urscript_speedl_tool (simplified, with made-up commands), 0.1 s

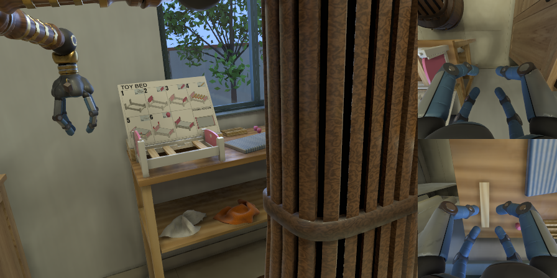R 372 284 1483, 0 100 -1, -92 0 40, 60, tips 0 -40 179, 40 0 179, 0 40 179, -40 0 179. L -458 180 949, 0 100 0, -42 0 -91, 61, tips 0 40 178, 40 0 179, 0 -41 179, -40 0 178. Base. Camera 1144, -2 26 97, 100 8 0

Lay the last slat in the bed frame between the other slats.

right: speedl(in_tool([-0.016, -0.006, 0.124, 0.00, 0.00, 0.00]), a=5)
right: rq_move(176)
right: set_thumb([0.000, 0.000, 0.000])
right: set_index([0.000, 0.000, 0.000])
right: set_middle([0.000, 0.000, 0.000])
right: set_ring([0.000, 0.000, 0.000])
left: speedl(in_tool([0.000, 0.000, 0.000, 0.00, 0.00, 0.00]), a=5)
left: rq_move(176)
left: set_thumb([0.000, 0.000, 0.000])
left: set_index([0.000, 0.000, 0.000])
left: set_middle([0.000, 0.000, 0.000])
left: set_ring([0.000, 0.000, 0.000])
set_base([0.000, 0.000, 0.00])
